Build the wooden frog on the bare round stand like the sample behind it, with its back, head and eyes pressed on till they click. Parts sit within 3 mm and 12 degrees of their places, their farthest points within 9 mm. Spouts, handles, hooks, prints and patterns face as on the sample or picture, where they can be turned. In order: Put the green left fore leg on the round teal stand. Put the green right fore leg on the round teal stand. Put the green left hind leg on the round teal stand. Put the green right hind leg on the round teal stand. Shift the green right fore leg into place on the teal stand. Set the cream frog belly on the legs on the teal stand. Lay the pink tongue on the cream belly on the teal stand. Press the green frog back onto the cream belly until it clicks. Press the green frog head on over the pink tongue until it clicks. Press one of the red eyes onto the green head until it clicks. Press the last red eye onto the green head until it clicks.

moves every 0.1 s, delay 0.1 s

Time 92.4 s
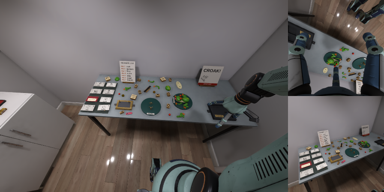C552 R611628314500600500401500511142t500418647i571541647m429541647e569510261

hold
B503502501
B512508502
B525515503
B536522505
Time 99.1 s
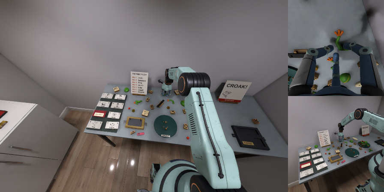C552 R551683397500600500596500529025t500484647i526515646m487508646e550574323

R500510499
hold
hold
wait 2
R500501500
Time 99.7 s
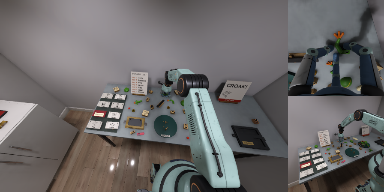C552 R551687397500600500596500528025t500484647i526515646m487508646e550577324

R500502500
R500500500
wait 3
Rt500501500
hold
Rt500503500i498498500m503498500
Rt500505500i496498500m504498500
R500501500t500505500i496498500m504497500
R500501500499500501500t500505500i496498500m504497500
Rt500505500i496498500m504497500
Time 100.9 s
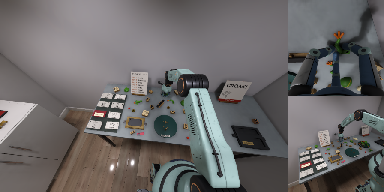C552 R551687397500600500596500528017t500489647i523514646m490506647e550577324

R500501500500500500500t500505500i496498500m504498500
Rt500504500i496498500m505498500
Ri496497500
Rt500503498i499499499m503498498
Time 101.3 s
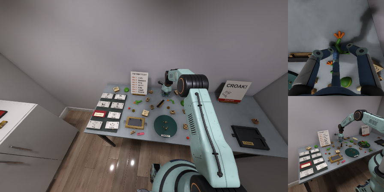C552 R551687397500600500596500528009t500493648i519512647m493504648e551577324

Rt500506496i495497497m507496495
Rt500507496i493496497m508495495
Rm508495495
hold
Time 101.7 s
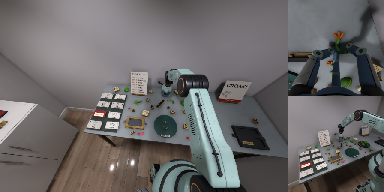C552 R551687397500600500596500528007t500494647i518511646m494504647e551577324

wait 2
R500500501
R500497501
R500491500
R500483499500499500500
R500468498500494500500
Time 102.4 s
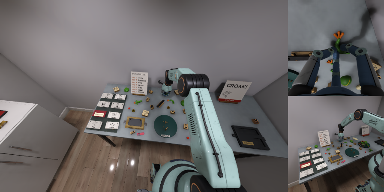C552 R551684397500600500596500529007t500494647i518511646m494504647e551576324

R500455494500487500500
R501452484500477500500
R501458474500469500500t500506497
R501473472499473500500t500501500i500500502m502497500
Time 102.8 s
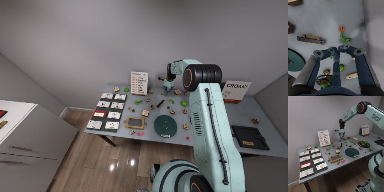C552 R551666392500600501585500552002t500495646i512507644m495505647e551561319

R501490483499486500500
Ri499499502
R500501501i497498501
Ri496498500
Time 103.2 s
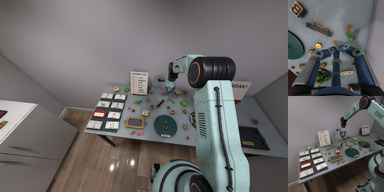C552 R551661386500600500574500568003t500494647i512507647m494505648e551551314

Ri495497500
R500499501t500491499i503501500m493502498
R501496504t500477501i514508500m483508499
R503495510t500481500i515509500m483509499
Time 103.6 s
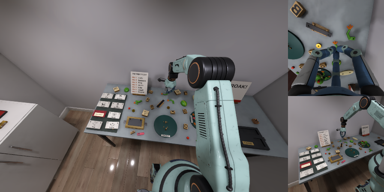C552 R551661387500600500574500567007t500489647i511506647m491505647e551551314

R505500522500501500500t500488499
R507510528500502500500
R506524523500503500500
R503532513501503500500
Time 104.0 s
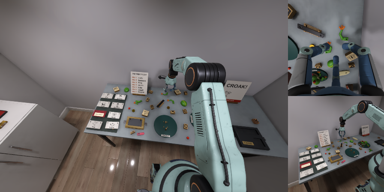C552 R554663396500600499575501566039t500472646i524514647m476514646e552559318

R501530505501502499500
R500524502
R500516500
R500510500
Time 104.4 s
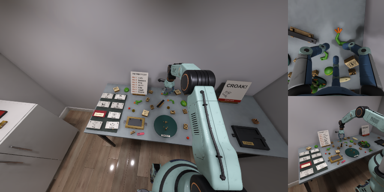C552 R554675398500600500577500564040t500472646i524514647m476514646e552570322

R500504500
hold
hold
Rt500503500i502501499m503499500
Rt500512501i502501500m508496501
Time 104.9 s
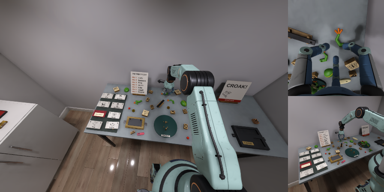C552 R554677398500600500577500564040t500472646i524514647m476514646e552571323

Rt500512500m508496501
Rt500508500m508495500
hold
hold
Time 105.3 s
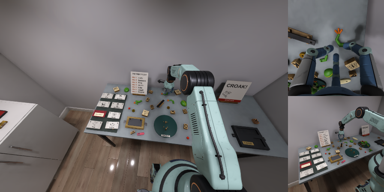C552 R554677398500600500577500564027t500484647i526515647m485509647e552571323

hold
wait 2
R500509500
R501517500500500501500
R501520501
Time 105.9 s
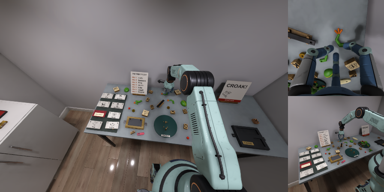C552 R554678398500600500577500564025t500484647i526515647m487508647e552572323

R500519501
R499515500
R500509500
hold
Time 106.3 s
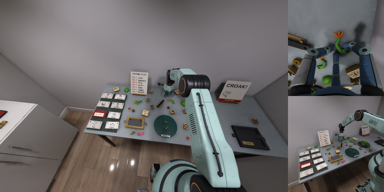C552 R554686398500600500577500564025t500484647i526515647m487508647e552578324

R500501500
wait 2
Rt500505500i495497500m505497500
hold
Rt500505500i495497500m505497500
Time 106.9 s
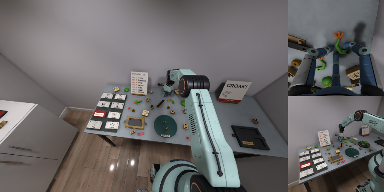C552 R554687398500600500577500564023t500486647i525514647m487507647e553578325

Rt500505500i495497500m505497500
R500501500t500505500i495497500m505497500
Rt500505500i495497500
Rt500502499i498499499m502499499
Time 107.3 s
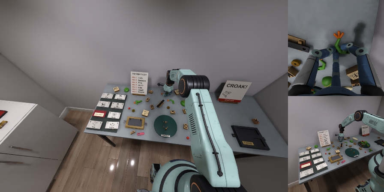C552 R554687398500600500577500564010t500492647i519511647m493504647e553578325

Rt500505497i494497497m506496496
Rt500506496i492496496m508495495
Rt500507496m509495495
Rt500506497i492496497
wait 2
